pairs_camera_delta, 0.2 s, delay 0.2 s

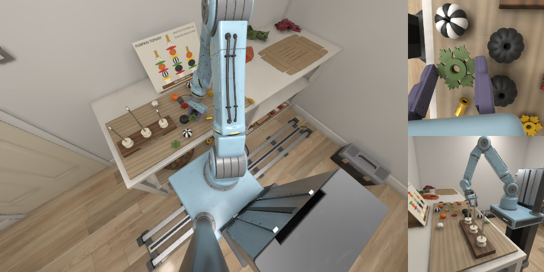R -75 -117 734, -36 75 56, -75 -59 30, 47. Camera 703, 0 -46 -89

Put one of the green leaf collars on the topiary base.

position x=-71 y=-29 z=-47 rotation rx=-0.2 ry=-0.9 rz=-0.6 grip=-9
